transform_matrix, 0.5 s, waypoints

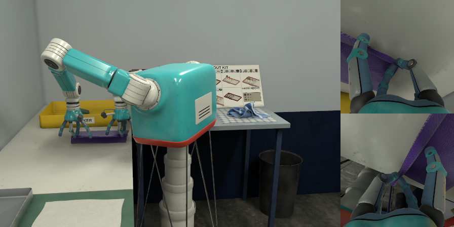R 260 59 53, -1 0 -100, 27 -96 0, 0, tips 0 -4 123, 75 0 122, 0 9 121, -76 0 122. L 445 173 54, -1 1 -100, -26 97 1, 1, tips 0 5 123, 75 0 122, 0 -10 123, -75 0 122. Base. Camera -632 1341 573, 43 -86 -26, -89 -45 0
right matrix: 0.964 0.265 -0.012 0.260 0.265 -0.964 0.000 0.059 -0.012 -0.004 -1.000 0.053; gripper: 0.000; thumb: 0.000 -0.004 0.123; index: 0.075 0.000 0.122; middle: 0.000 0.009 0.121; ring: -0.076 0.000 0.122
left matrix: -0.966 -0.260 -0.006 0.445 -0.260 0.966 0.007 0.173 0.004 0.008 -1.000 0.054; gripper: 0.001; thumb: 0.000 0.005 0.123; index: 0.075 0.000 0.122; middle: 0.000 -0.010 0.123; ring: -0.075 0.000 0.122
base: 0.000 0.000 0.000

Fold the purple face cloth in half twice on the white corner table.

right matrix: 0.965 0.260 -0.015 0.301 0.260 -0.966 0.007 -0.015 -0.013 -0.010 -1.000 0.083; thumb: 0.000 0.024 0.098; middle: 0.000 -0.028 0.086; ring: -0.075 0.000 0.122
left matrix: -0.966 -0.260 -0.013 0.486 -0.260 0.966 0.003 0.096 0.012 0.007 -1.000 0.085; gripper: 0.000; thumb: 0.000 -0.024 0.097; index: 0.076 0.000 0.122; middle: 0.000 0.030 0.084
